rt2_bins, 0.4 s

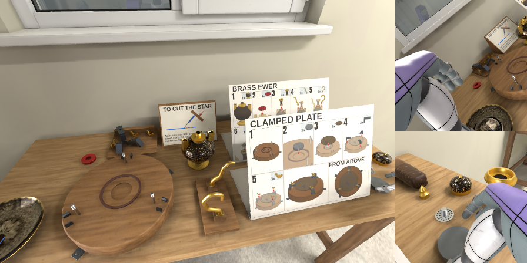R 361 -730 31, 53 19 -83, 35 -94 0, 53, tips 15 1 125, 15 93 125, 6 44 74, -10 40 66. L 333 463 304, 30 -17 -94, -81 47 -35, 78, tips 15 0 124, 21 -93 125, 4 -94 125, -12 -94 122. Base. Head -15 38. Camera 166 -22 537, 76 -20 -61, -26 -97 0

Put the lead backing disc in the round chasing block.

0 129 128 115 128 128 128 115 128 128 128 128 128 128 128 128 128 128 128 128 128 128 128 128 128 128 47 128 128 128 128 128 128 128 128 128 128 128 128 128 128 128 128 128
